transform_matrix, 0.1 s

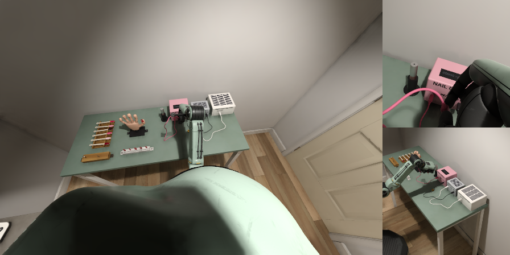R 521 319 176, -13 32 -94, 89 46 3, 0, tips 22 42 128, 24 69 131, 8 55 75, -14 52 67. Base. Head 25 56. Camera 94 31 834, 51 24 -83, 43 -90 0
matrix: -0.437 0.890 -0.132 0.521 0.833 0.455 0.315 0.319 0.341 0.028 -0.940 0.176; gripper: 0.000; thumb: 0.022 0.042 0.128; index: 0.024 0.069 0.131; middle: 0.008 0.055 0.075; ring: -0.014 0.052 0.067
base: 0.000 0.000 0.000
head: 0.443 0.978

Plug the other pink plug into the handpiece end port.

matrix: -0.390 0.900 -0.195 0.548 0.781 0.436 0.448 0.364 0.488 0.022 -0.873 0.192; thumb: 0.026 0.062 0.117; index: 0.029 0.048 0.118
